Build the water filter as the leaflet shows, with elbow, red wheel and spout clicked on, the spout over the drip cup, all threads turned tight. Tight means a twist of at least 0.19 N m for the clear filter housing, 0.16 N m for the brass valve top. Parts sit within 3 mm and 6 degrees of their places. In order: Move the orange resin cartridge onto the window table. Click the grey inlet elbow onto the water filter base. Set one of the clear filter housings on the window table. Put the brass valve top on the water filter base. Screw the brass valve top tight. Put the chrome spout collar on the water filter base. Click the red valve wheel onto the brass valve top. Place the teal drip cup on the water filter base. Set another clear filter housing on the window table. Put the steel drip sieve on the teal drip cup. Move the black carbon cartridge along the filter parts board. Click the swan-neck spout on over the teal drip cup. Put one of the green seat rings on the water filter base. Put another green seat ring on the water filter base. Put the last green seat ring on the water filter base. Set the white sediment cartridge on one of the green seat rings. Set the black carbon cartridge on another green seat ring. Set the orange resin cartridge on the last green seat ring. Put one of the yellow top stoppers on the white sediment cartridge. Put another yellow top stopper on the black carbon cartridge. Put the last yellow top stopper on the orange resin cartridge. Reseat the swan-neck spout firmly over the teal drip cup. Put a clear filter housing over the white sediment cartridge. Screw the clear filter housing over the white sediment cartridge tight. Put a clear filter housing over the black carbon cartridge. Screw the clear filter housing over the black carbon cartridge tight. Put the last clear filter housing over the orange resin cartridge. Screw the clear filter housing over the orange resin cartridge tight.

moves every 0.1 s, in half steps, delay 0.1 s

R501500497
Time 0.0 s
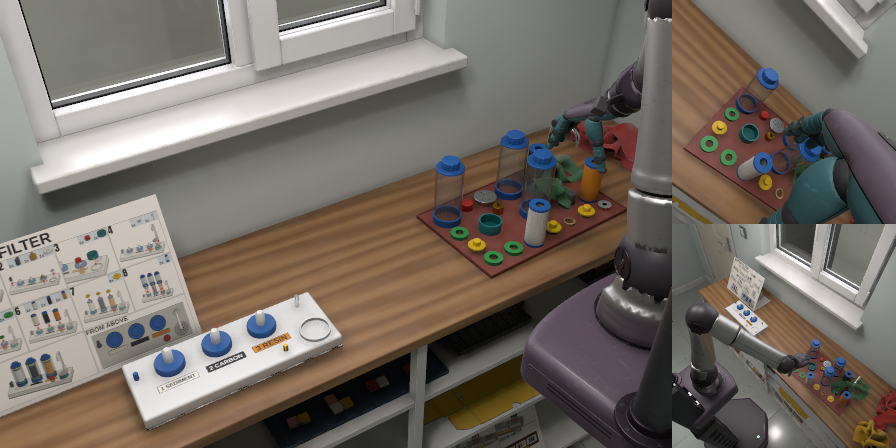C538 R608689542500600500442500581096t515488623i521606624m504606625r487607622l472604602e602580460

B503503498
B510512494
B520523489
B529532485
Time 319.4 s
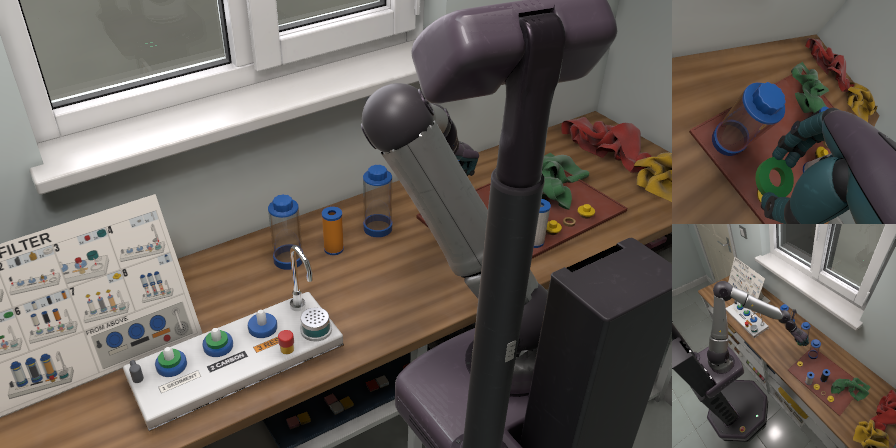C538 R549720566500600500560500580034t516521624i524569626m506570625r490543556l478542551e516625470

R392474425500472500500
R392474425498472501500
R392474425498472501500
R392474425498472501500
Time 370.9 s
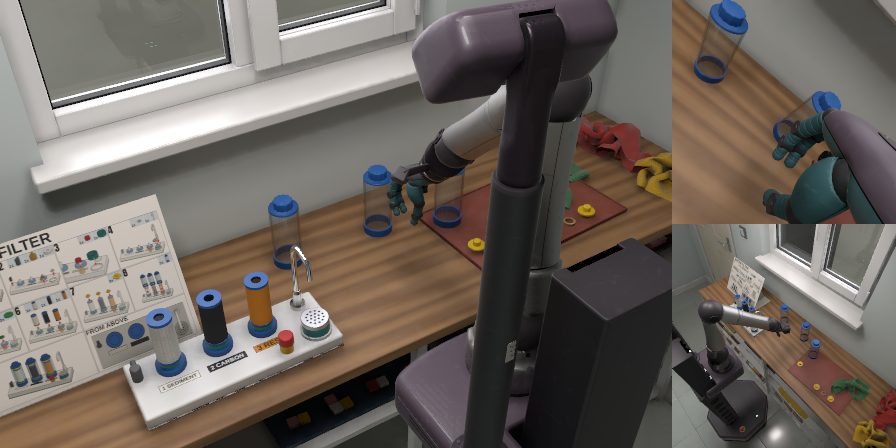C538 R530721543499600499446501584030t515524624i524569625m506570625r490540566l478539559e566610460

R612540557502496499500
R612540557502496499500
R608542554
R604542552502496499500
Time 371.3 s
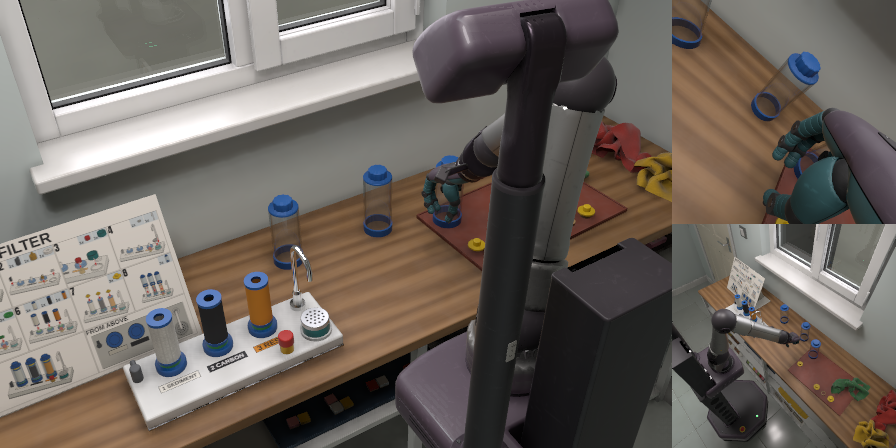C538 R548728554499600499443500582030t515524624i524569625m506570625r490540566l478539559e578615471

R589544544
R572544535
R553542525
R535536517
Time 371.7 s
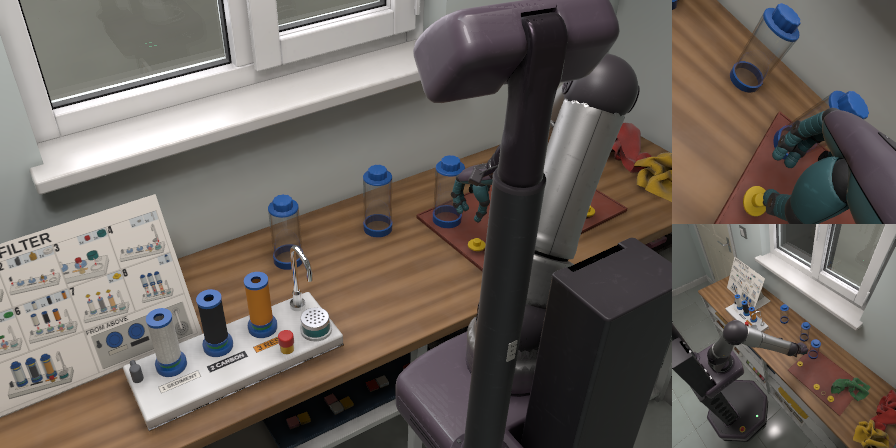C538 R566737563500600499442500581030t515524624i524569625m506570625r490540566l478539559e591624481

R521526509
hold
hold
hold
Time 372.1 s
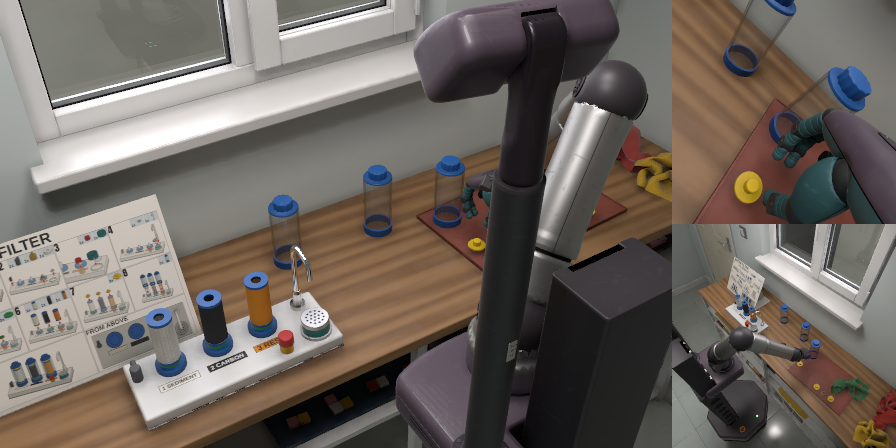C538 R569741565500600500442500581030t515524624i524569625m506570625r490540566l478539559e594626484

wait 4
R498498497
hold
hold
hold
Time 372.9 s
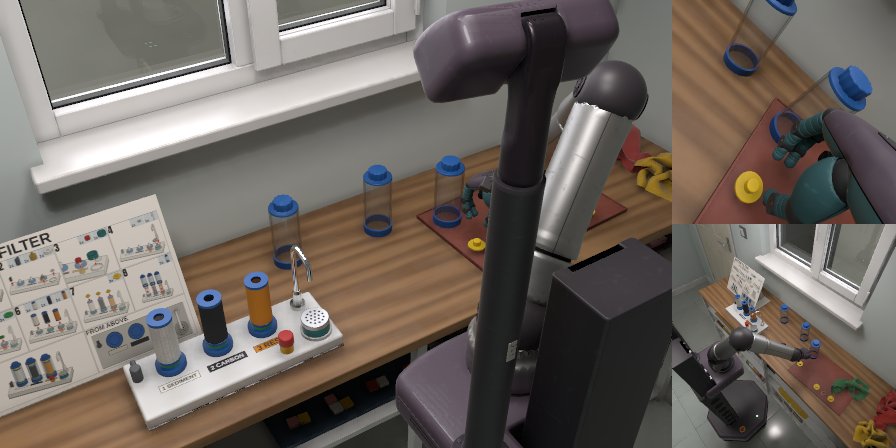C538 R569741565500600500442500581030t515524624i524569625m506570625r490540566l478539559e594626483

R499512498500498500500
R499526498
R499542498
R499552498502500499500
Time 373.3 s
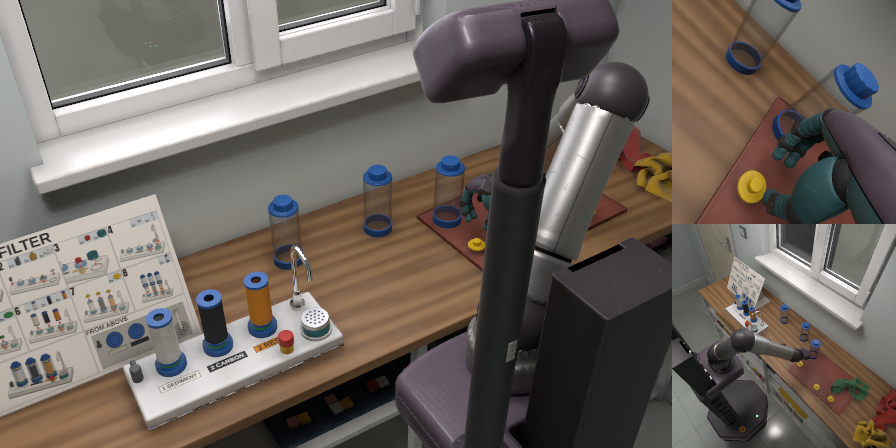C538 R569745565500600500441500581030t515524624i524569625m506570625r490540566l478539559e596629485

R499554498
R501552497
R501542497
R499530498
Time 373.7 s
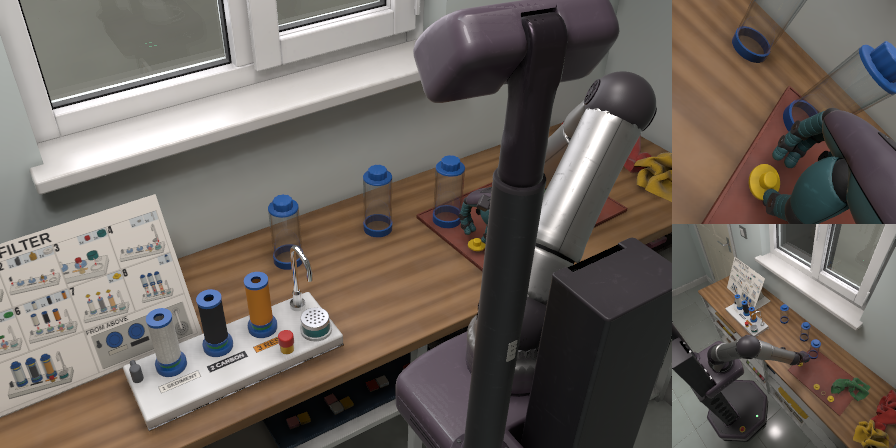C538 R569754565500600500442500581030t515524624i524569625m506570625r490540566l478539559e602635490

R499516498
hold
R501502497
hold
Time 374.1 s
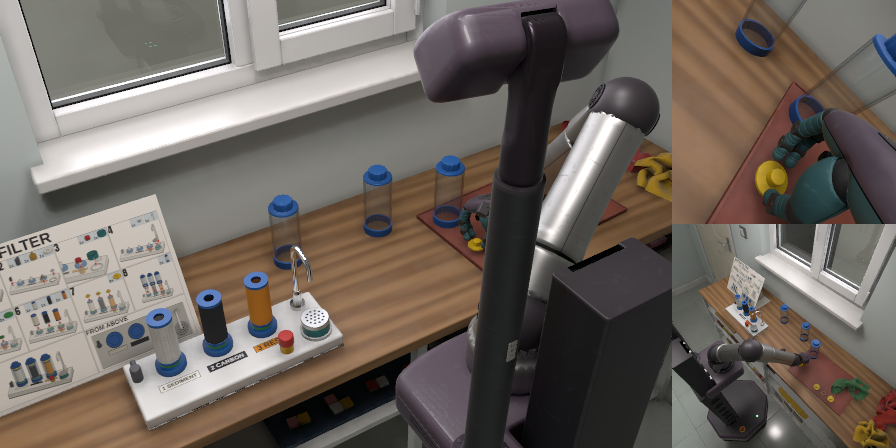C538 R569756565500600500441500581030t515524624i524569625m506570625r490540566l478539559e603637491

hold
hold
Rt500504500i500495500m500495500
hold
Rt500504500i500494500m500495500
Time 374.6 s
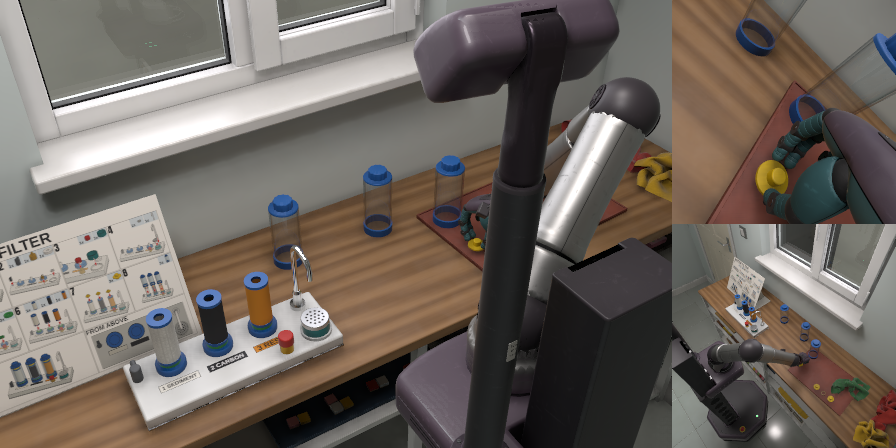C538 R569757565500600500442500581026t515526624i524567626m506567625r490540566l478539559e604637491

R499498498t500504500i500494500m500495500
Ri500494500m500495500
Rt500503500i500494500m500495500
Rt500504500i500494500m500495500
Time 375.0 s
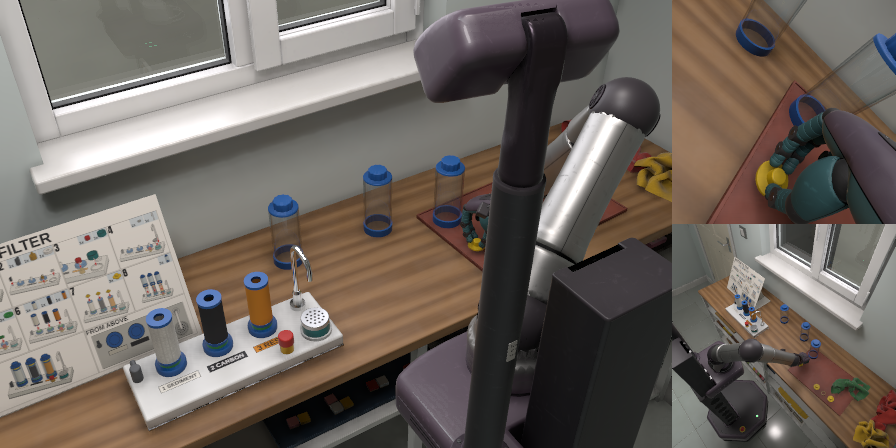C538 R569757565500600500442500581015t515530624i524560626m506561625r490540566l478539559e604637491

Ri500494500m500495500
Rt500499500i500499500m500494500
Rt500504499i499497499m500498499r500500499
Rt501509497i499496498m500498498r500500498l501501498
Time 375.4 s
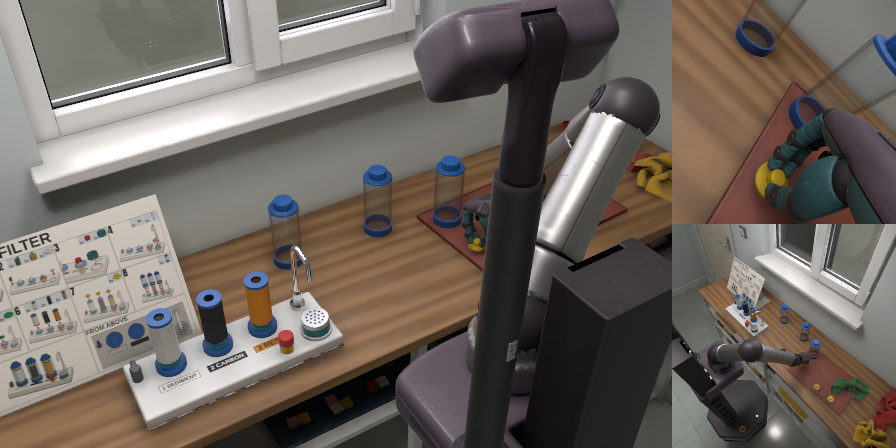C538 R569756565500600500442500581012t515530625i524556626m506556626r490540566l478539559e603637491

Rt501511497r500500497
Rr500500497l501501497
Ri499495498m500496498r500500497
Ri499494498m500495498r500500497l501500498
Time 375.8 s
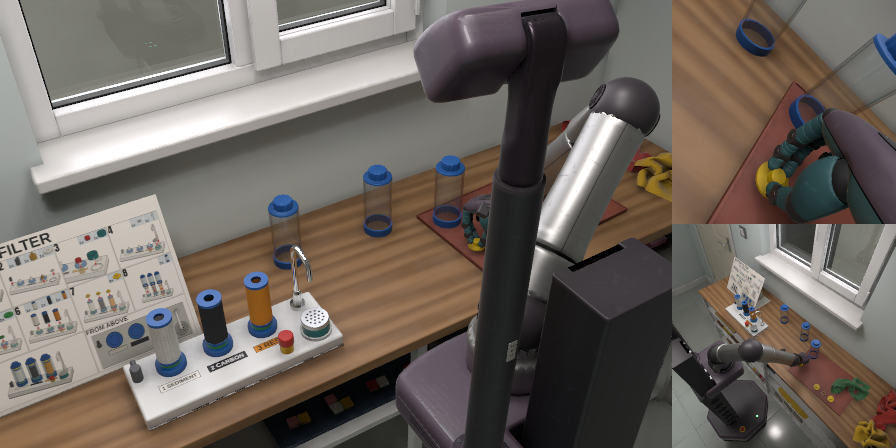C538 R569757565500600500442500581010t515532624i524556626m506558625r490540563l479540557e604637491

Rr500500497l500500498
Rt500509498r500500497l500500498
Rl500500498
R501496497t501510497r500501497l500501498
R501478497t501511497l500501498
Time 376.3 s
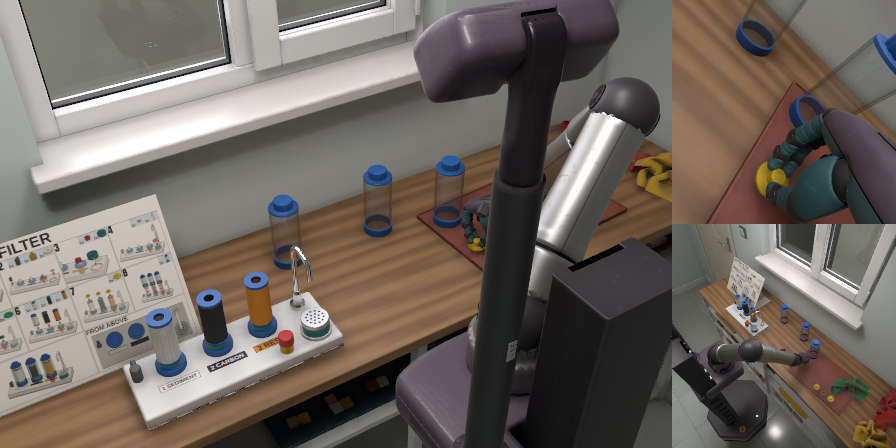C538 R569757565500600500442500581010t515532624i525556626m507557625r490540560l479540554e604637491

R499456498r500501498l500501498
R495432498i498494498r500501498
R485418497m499495498l500501499
R462420494t502511497r500501499
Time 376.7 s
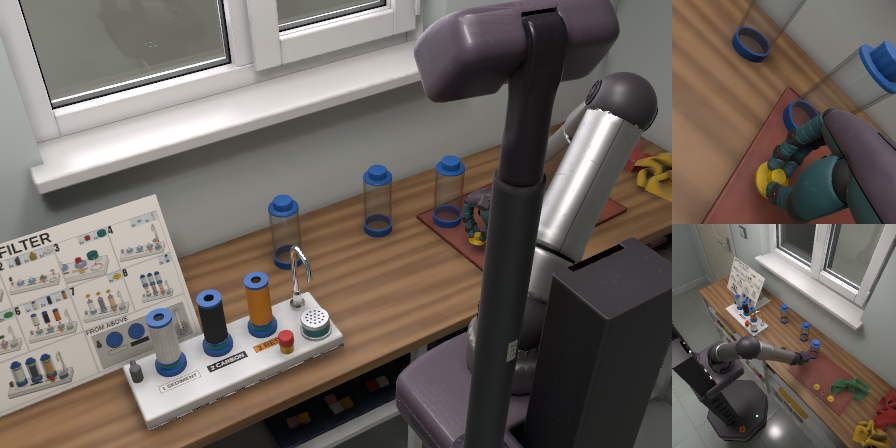C538 R569749565500600500442500581009t515532624i524556626m507557625r490541557l478541551e598630486

R436430492r500502499
R408442487
R387450486t501512497i498493498
R375454481m500495498
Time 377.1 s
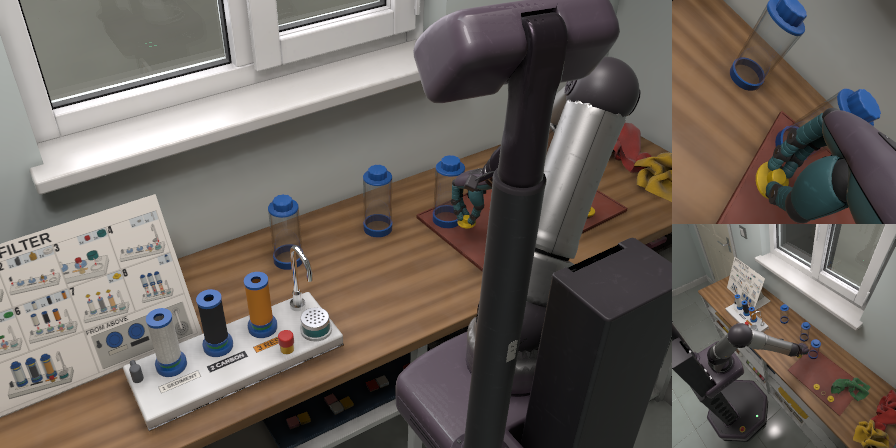C538 R560738564500600500442500581009t516532624i524556626m506557625r490543556l478542551e589624483

R368454477
R371456474
R372456471
R374458467
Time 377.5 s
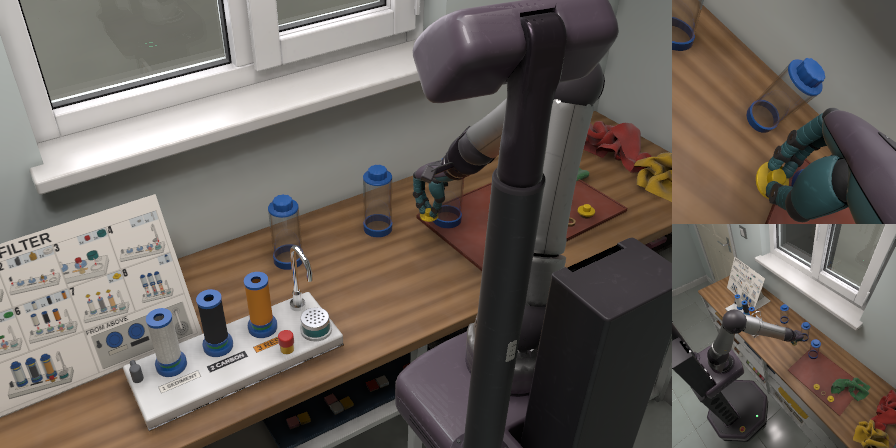C538 R538731560500600500442500581009t515532624i524556626m506557625r490543556l478542551e574618479

R375458465
R376458462
R378458458
R381458454
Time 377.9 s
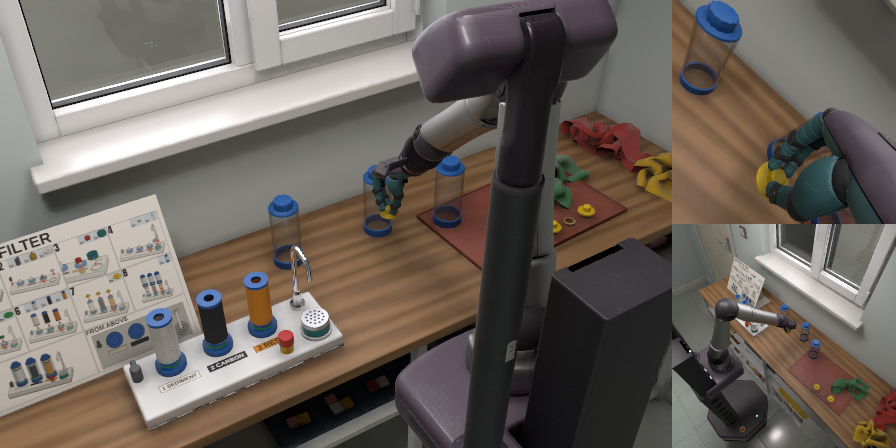C538 R516724554500600500442500581009t515532624i524556626m506557625r490543556l478542551e560614473

R382458454499500503500
R383458451
R386460447
R385460443
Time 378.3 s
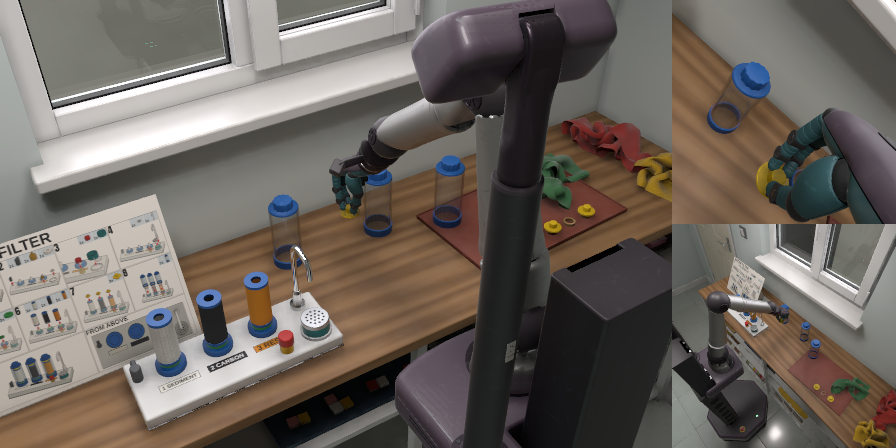C538 R495717547500600500442500581009t515532624i524556626m506557625r490543556l478542551e549612465

R388458439
R389460436
R390462435
R391468433
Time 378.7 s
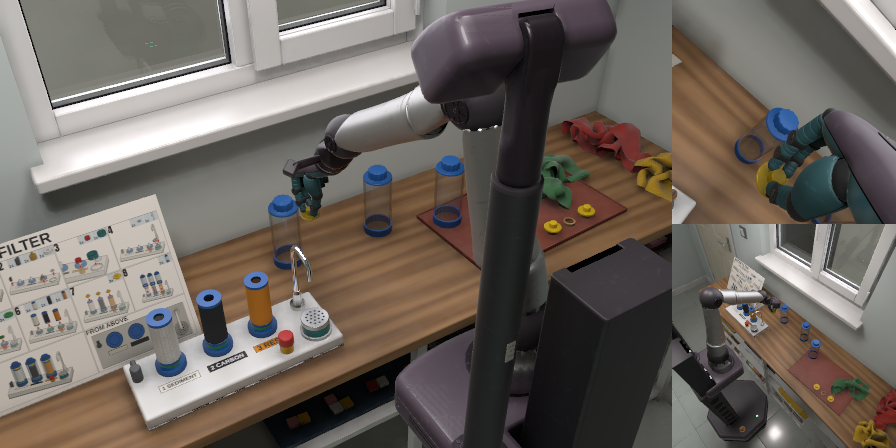C538 R473709535499600500441500581009t515532624i524556626m506557625r490543556l478542551e540612457

R393474427
R394482422
R397488418
R399490417
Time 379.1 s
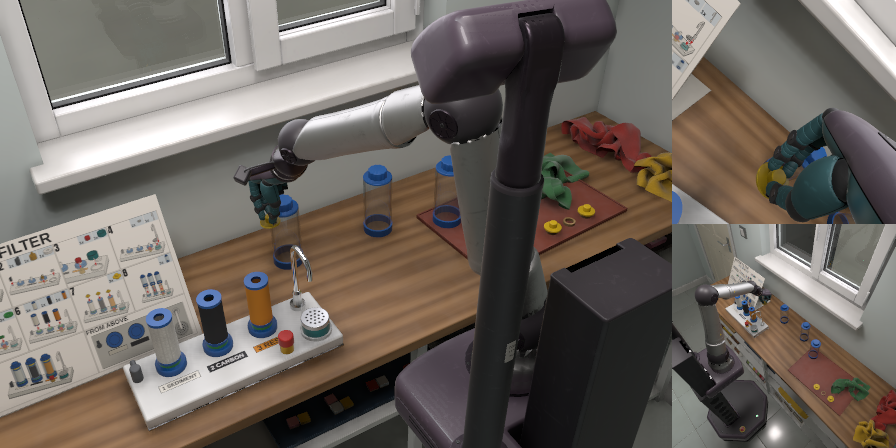C538 R457706524499600500441500581009t515532624i524556626m506557625r490543556l478542551e535613453

R399490414
R402490411e447518463
R402492406
R404492402
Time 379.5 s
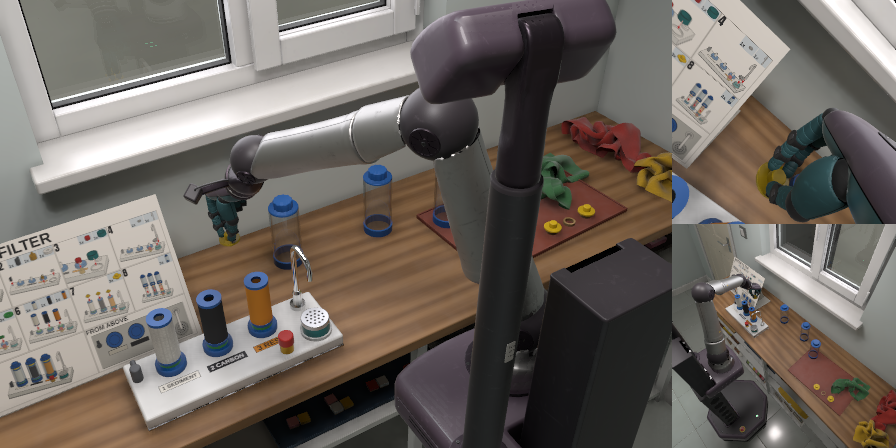C538 R437704508499600500442500581009t515532624i524556626m506557625r490543556l478542551e525616446

R406492401
R413492402
R420494405
R433502416
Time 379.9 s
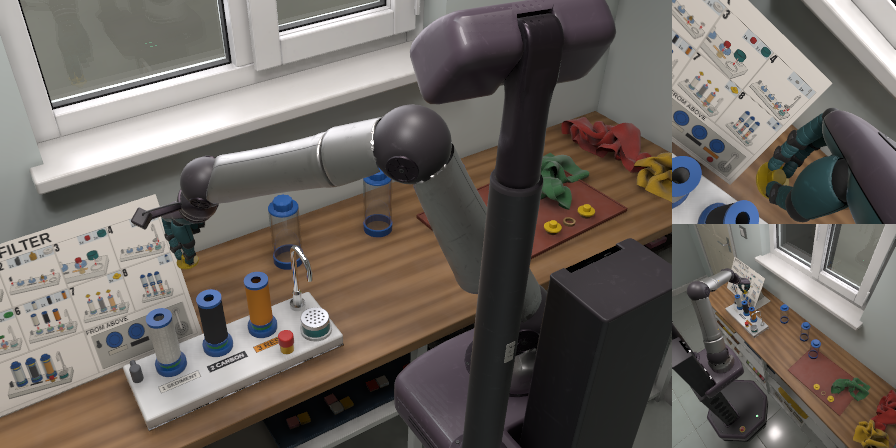C538 R422703493499600500442500581009t515532624i524556626m506557625r490543556l478542551e518619442

R449512433
R467532454
R482546471499500503500
R492550486
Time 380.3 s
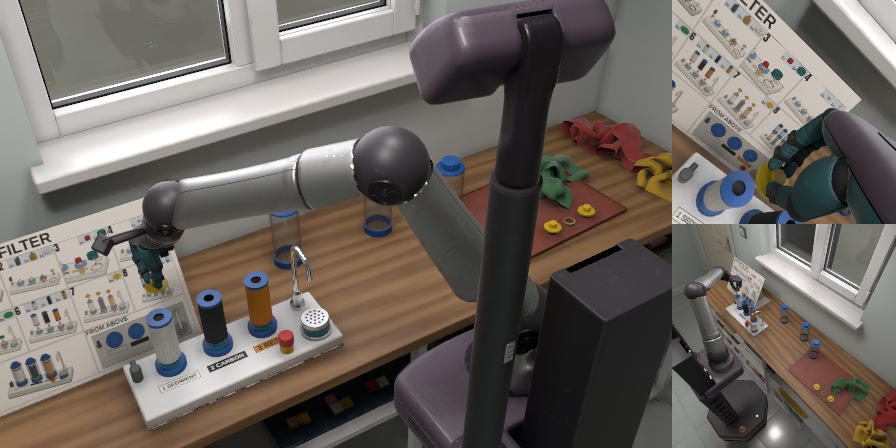C538 R412705481499600500442500581009t515532624i524556626m506557625r490543556l478542551e512623437

R499542494
R502526499
hold
hold
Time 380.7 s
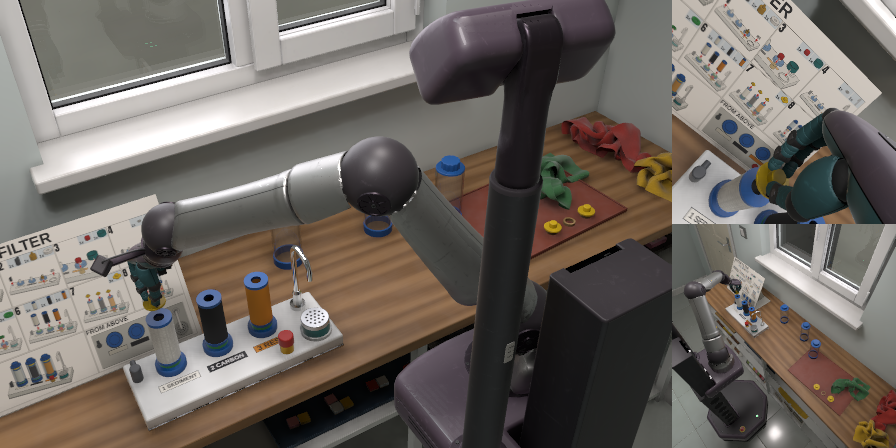C538 R411713479499600499442500581009t515532624i524556626m506557625r490543556l478542551e508626436

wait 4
R504498500
hold
hold
R504498500
Rt500511497i499492497
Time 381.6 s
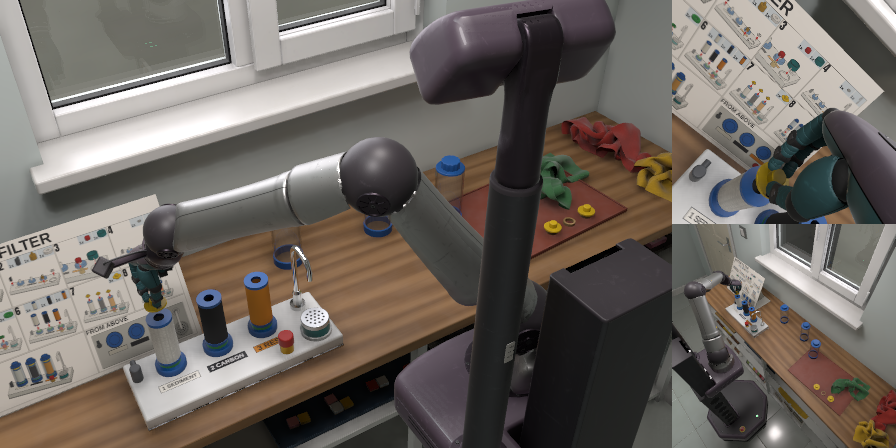C538 R411713479498600499442500581009t515532624i524556626m506557625r490543556l478542551e508626436

hold
hold
R505502497500500504500
R507506496500500509500
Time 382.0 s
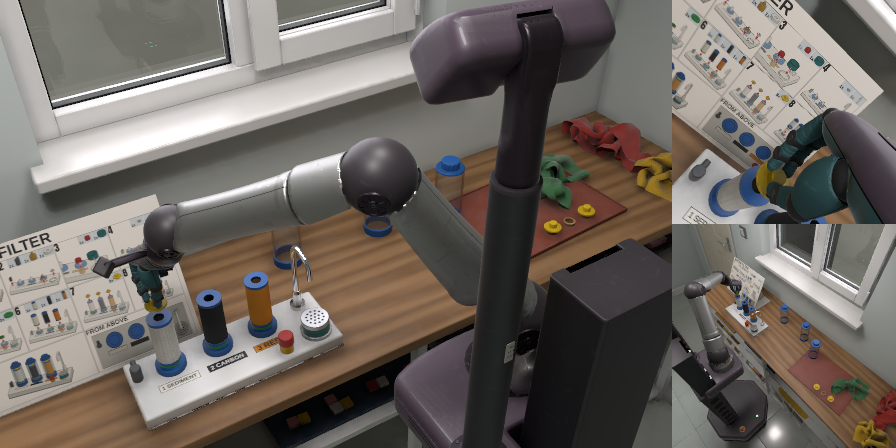C538 R411714479498600499442500581009t515532624i525555626m506557626r490543556l478542551e508626436

R507512496
R503518498
R502524499
R503526501
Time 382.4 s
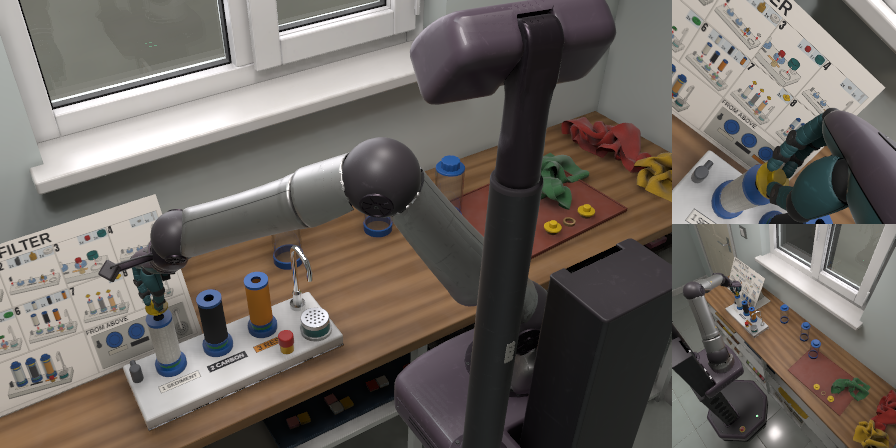C538 R411716479495600499442497581009t515532624i525555626m506557626r490543556l478542551e508626434

R503524501
R503518501
R502510499
R503504498
